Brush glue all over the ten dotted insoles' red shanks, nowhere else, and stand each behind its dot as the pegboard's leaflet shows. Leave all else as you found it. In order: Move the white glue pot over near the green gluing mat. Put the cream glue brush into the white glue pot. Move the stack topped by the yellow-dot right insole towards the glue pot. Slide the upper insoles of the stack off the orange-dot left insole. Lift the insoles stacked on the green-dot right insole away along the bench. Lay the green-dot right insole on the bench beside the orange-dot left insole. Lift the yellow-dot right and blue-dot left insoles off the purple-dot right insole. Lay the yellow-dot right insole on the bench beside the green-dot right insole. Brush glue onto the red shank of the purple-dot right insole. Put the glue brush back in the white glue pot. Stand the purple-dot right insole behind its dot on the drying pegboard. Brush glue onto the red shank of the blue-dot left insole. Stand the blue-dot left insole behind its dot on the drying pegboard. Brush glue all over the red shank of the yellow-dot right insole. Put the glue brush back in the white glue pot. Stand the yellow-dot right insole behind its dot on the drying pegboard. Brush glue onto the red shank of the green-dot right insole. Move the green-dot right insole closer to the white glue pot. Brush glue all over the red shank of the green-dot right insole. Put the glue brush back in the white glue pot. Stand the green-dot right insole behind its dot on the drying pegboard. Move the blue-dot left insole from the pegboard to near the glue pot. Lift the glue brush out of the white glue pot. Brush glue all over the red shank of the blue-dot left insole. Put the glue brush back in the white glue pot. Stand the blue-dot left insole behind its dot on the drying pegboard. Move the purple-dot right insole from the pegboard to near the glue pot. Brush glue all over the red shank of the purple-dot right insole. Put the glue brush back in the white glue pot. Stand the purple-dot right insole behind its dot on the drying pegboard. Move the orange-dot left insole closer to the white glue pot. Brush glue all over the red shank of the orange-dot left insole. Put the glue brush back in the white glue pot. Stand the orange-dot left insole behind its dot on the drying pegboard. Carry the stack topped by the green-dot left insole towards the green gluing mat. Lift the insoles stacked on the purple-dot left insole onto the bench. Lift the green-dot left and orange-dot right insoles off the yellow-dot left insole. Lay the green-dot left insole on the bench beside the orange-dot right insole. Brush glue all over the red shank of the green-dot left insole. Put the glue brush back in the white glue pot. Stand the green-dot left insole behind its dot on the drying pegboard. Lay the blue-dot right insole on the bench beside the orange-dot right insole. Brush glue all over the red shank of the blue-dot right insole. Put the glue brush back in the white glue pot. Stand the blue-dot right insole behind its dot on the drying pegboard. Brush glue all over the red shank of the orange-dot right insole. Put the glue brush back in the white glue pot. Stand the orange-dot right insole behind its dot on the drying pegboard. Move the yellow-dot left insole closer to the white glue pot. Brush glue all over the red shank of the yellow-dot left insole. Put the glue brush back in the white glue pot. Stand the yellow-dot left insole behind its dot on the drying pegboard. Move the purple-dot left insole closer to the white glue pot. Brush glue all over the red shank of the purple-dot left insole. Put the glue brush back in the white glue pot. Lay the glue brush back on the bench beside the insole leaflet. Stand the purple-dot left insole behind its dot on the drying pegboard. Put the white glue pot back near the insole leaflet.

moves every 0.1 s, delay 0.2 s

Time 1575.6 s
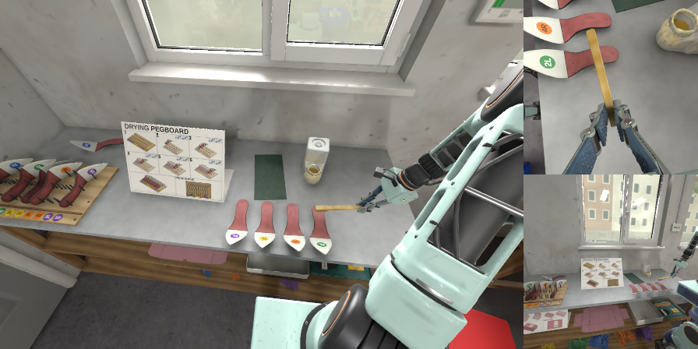C549 R595668358467594511503490599013e587535306 E506549

R484467534498498491500
R484467535498498491500
R484467535498498492500
R485467535497498492500
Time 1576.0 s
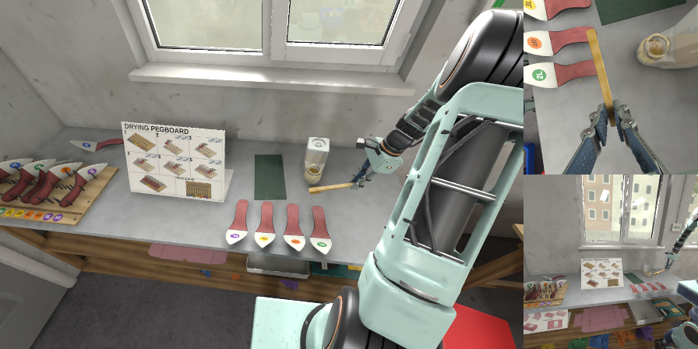C549 R588654373480598507499493600013e570528310 E506549

R485466535497498491500
R485467534498498491500
R485469532498498492500
R489476525498499494500
